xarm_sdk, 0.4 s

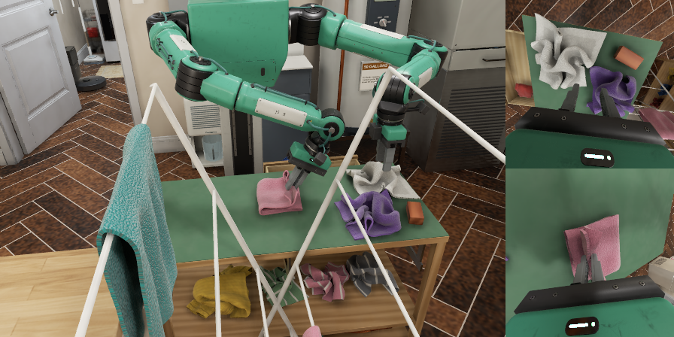R 568 100 885, 1 -48 -88, -2 -88 48, 7. L 600 343 960, 0 0 -100, 100 -2 0, 41. Base. Camera 1498 -81 1531, -85 7 -53, 10 99 -4
right.set_servo_cartesian([567.7, 99.7, 885.0, 151.3, -0.9, -0.9])
right.set_gripper_position(55)
left.set_servo_cartesian([599.6, 343.1, 960.2, -179.8, 0.1, 89.0])
left.set_gripper_position(316)
base.move(0.0, 0.0, 0.0)

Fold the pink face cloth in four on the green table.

right.set_servo_cartesian([568.0, 100.2, 886.0, 152.6, -1.1, -0.9])
right.set_gripper_position(364)
left.set_servo_cartesian([599.6, 343.4, 960.1, -179.8, 0.1, 89.0])
